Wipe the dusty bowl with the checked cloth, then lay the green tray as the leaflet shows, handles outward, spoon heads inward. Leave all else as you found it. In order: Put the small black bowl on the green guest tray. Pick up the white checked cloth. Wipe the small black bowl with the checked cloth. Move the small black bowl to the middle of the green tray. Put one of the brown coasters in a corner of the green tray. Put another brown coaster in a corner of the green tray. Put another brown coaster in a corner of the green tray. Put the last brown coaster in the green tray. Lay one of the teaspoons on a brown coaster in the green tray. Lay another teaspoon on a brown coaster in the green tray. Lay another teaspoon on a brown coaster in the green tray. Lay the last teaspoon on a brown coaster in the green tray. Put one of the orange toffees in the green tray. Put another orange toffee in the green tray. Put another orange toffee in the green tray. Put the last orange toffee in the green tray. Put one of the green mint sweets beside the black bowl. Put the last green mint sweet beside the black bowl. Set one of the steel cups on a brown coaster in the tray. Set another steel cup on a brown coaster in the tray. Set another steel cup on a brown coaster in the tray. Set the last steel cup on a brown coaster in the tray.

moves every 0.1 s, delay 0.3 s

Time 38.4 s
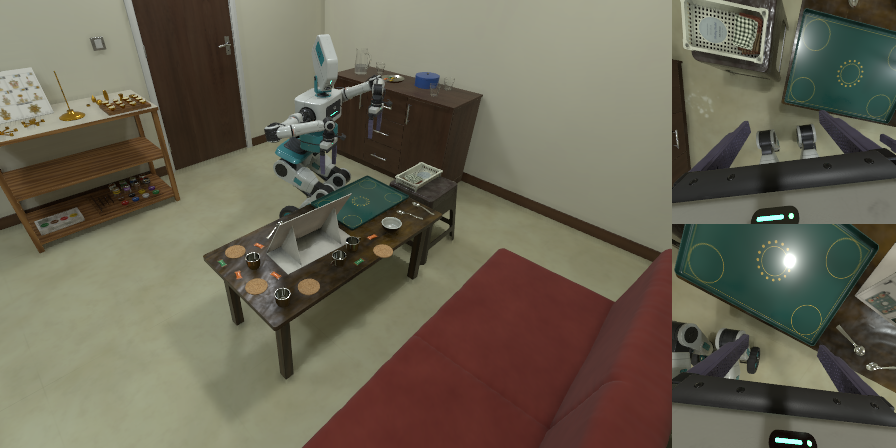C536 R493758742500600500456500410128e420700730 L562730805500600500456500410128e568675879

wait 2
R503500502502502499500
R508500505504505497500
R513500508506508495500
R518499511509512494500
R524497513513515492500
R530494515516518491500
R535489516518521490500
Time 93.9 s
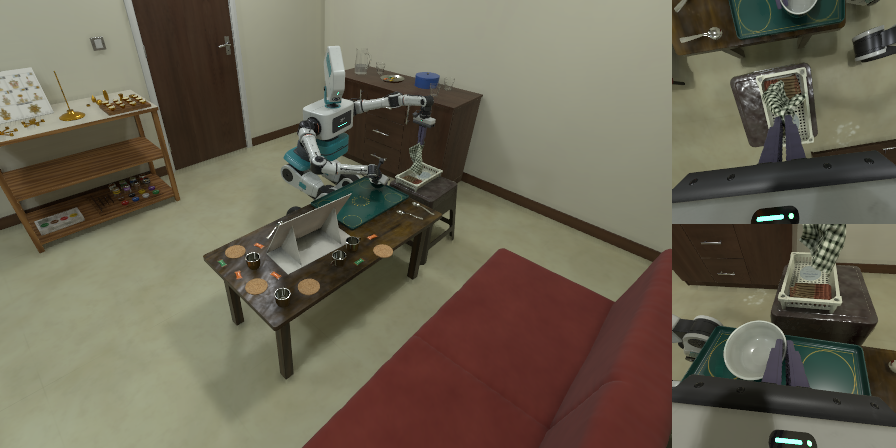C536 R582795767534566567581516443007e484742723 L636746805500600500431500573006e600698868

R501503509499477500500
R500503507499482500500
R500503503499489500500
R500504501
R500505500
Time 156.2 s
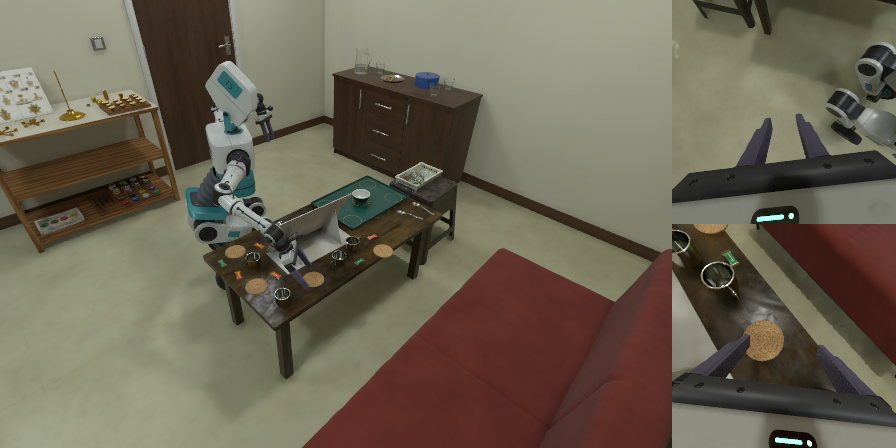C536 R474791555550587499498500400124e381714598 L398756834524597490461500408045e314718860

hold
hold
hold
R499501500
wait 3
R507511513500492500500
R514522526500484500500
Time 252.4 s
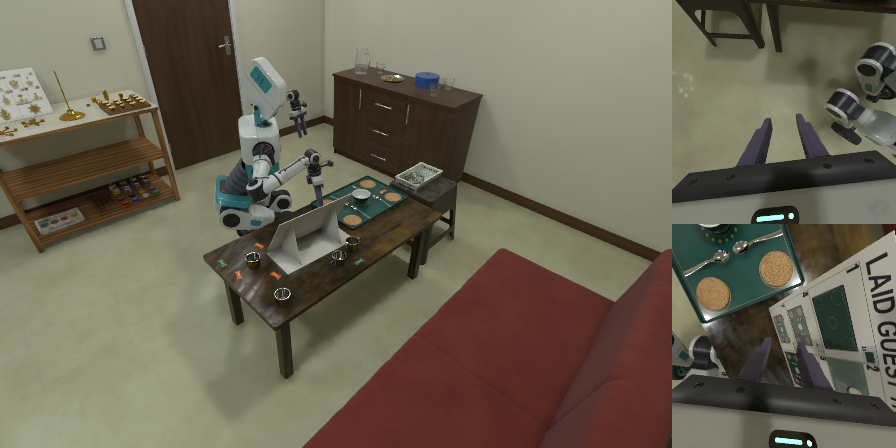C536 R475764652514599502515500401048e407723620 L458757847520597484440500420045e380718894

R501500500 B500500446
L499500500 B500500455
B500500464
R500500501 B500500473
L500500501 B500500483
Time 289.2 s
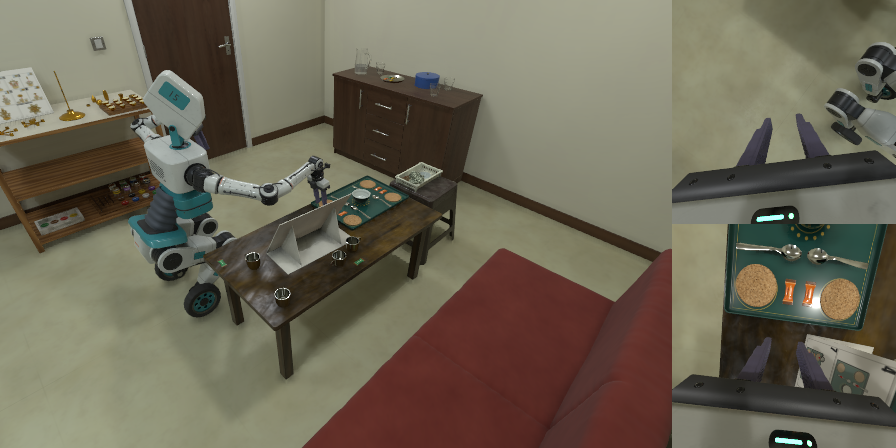C536 R480784682511599510568500427048e421732624 L300756786526596499497500400045e212718781

B491500500
B497500503
B500500514
B500500531
R499500502 L499500500 B500500547
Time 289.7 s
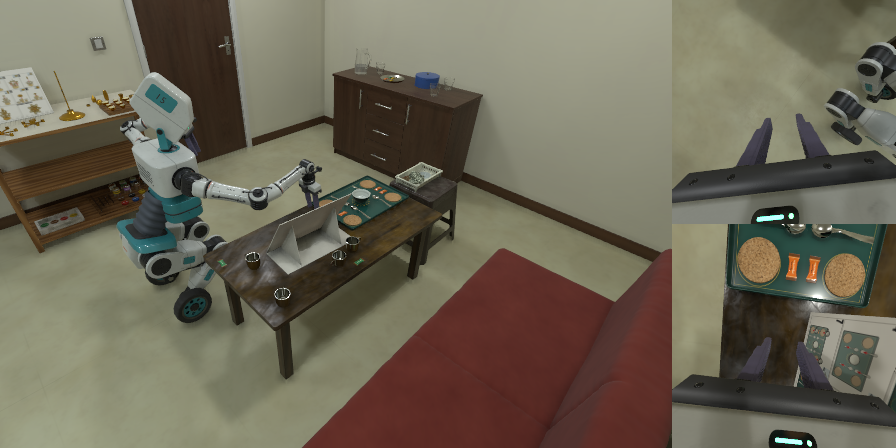C536 R474784677510599510568500427048e415732618 L294756780526597499497500400045e206718775

B500500558
R500500501 L499500500 B500500564
B499500565
B499500560
B500500551
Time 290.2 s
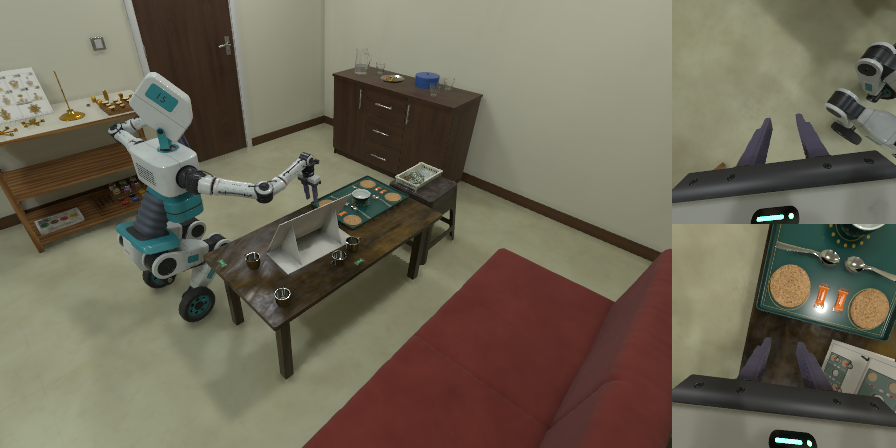C536 R469784707509599511579500439048e421732643 L275756780526597503513500401045e187718758

B500500538
B500500521
R501500499 L501500500 B499500507
R501500498 B496500504
B490500509
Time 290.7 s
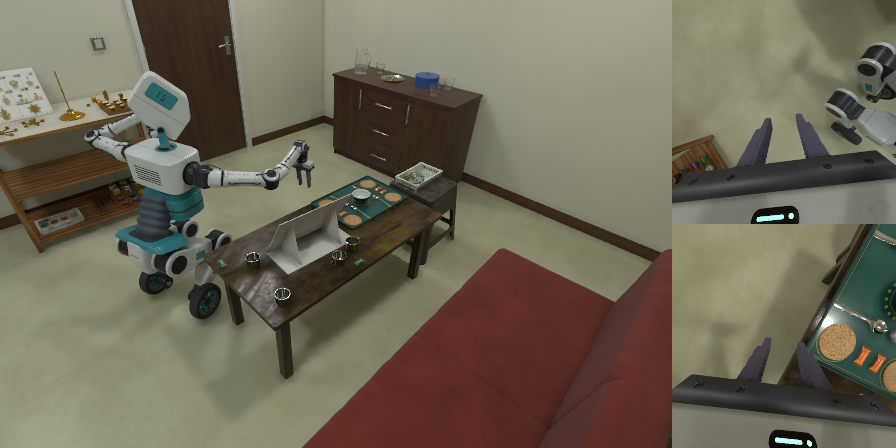C536 R457784741506599512589500455048e423732666 L252756775525596508532500405045e172718739

L500500500 B484500516
B479500522
R500500501 B474499527
L499500500 B469499532
B464499538
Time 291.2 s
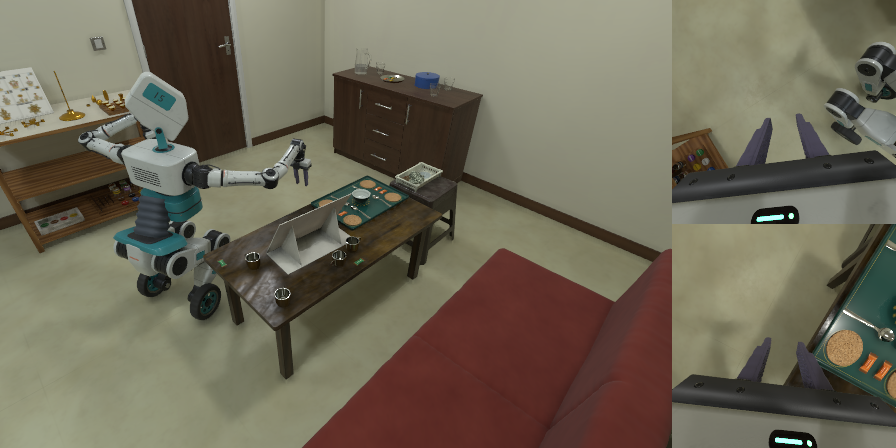C536 R452784742506599513591500459048e420732666 L246757769524597509535500406045e166718728

R499500500 B459499543
B455498547
B451497550
R500500501 B447497555
B443497559
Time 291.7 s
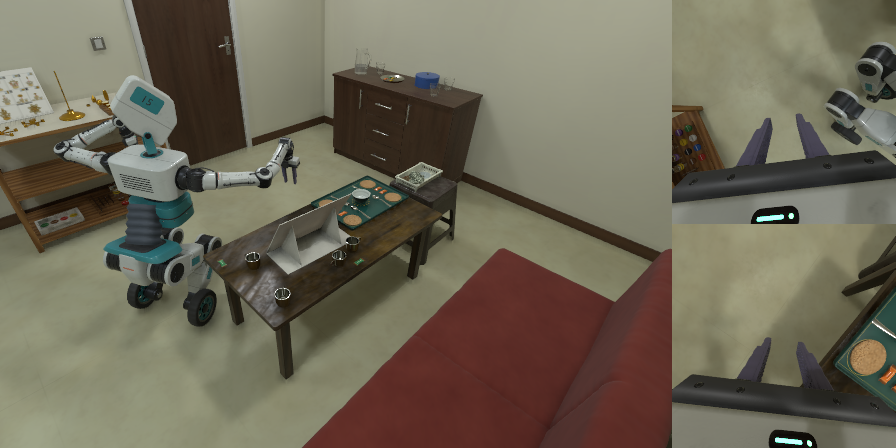C536 R429784747504599513596500474048e410732666 L221757740523597513550500413045e150718689

L499500499 B440497562
R500499500 B437496565
B434496568
B432496570
B431496571
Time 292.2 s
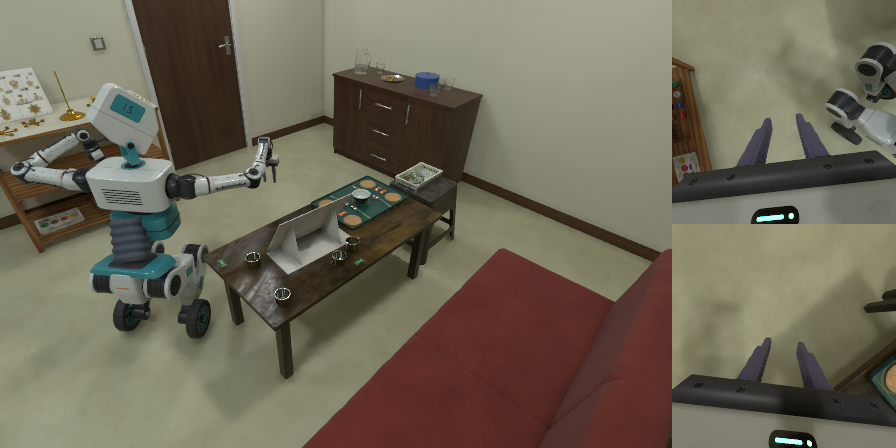C536 R399784748501599514600500494048e395732664 L197757698520597517567500425045e137718626

B430495573
B428495574
B427495575
R500500500 B428495575
B428495575
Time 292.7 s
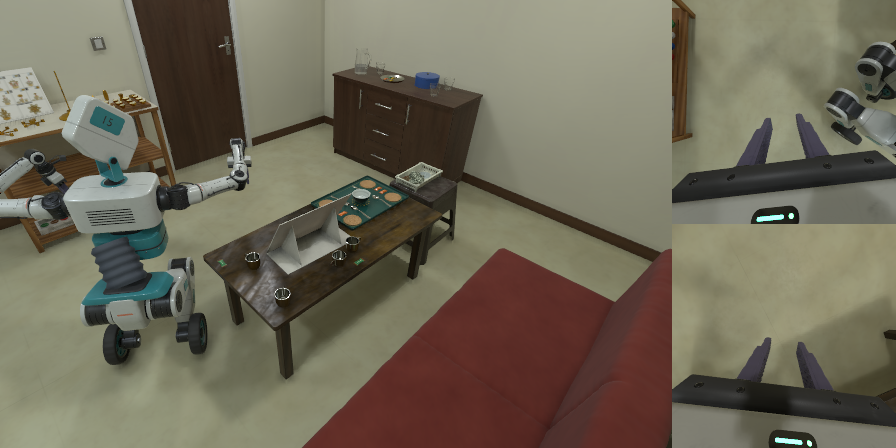C536 R359784738497599514598500522048e378732657 L179757635514596522585500447045e141718549

B429495574
B430495573
B431495571
B433496569
B435496566
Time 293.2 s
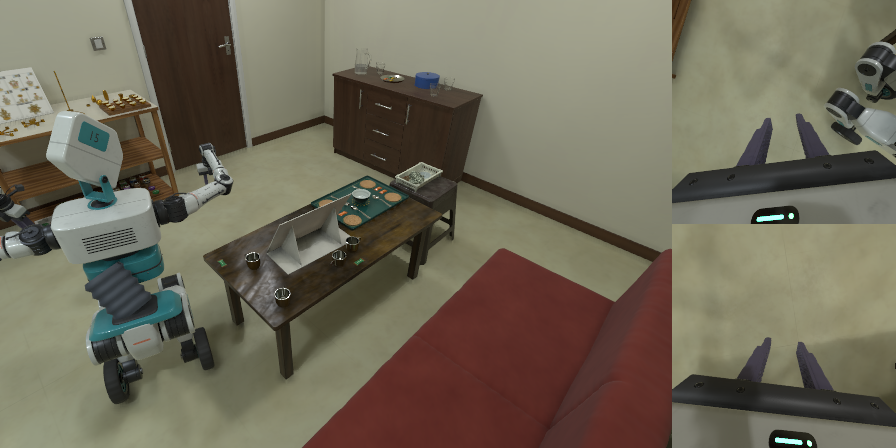C536 R322784717493599512587500549048e364732645 L179757567507596525596500473045e167719473

B438496564
B441497561
B445497558
B449498554
L500500501 B452498549
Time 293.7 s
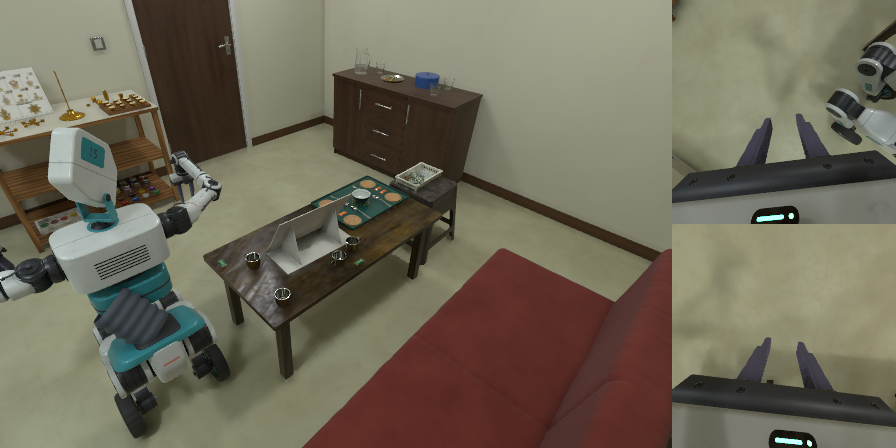C536 R296784690490599510572500569048e355732631 L196757507500596526600500499045e208719415

R501500500 B456498544
B461498540
B466499536
B471500531
B476500525
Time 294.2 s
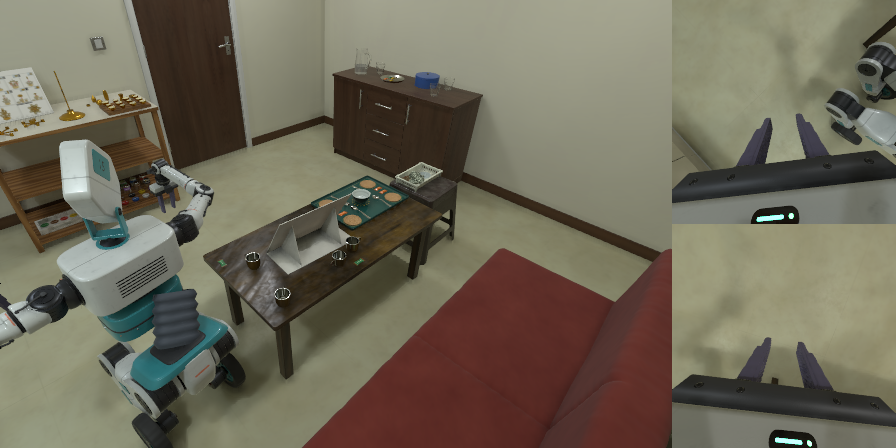C536 R280784664489599508556500583048e351732620 L220757465495596526598500519045e246718381

L500500501 B481500519
R501501501 B486500514
B492500509
B497500502
B500500489
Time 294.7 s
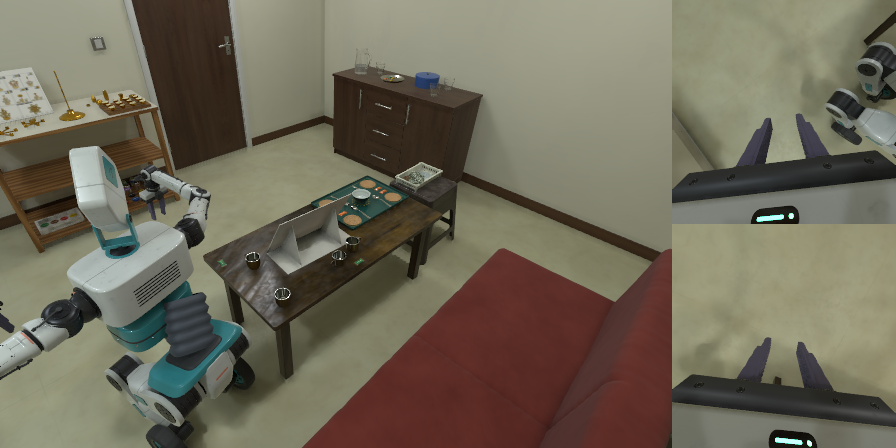C536 R275784652488599507548500588048e349732614 L233757448493596525596500528045e266718366

B501500473
R502500501 L499500501 B500500458
B499500445
L500500501 B499500437
R501500500 B500500435
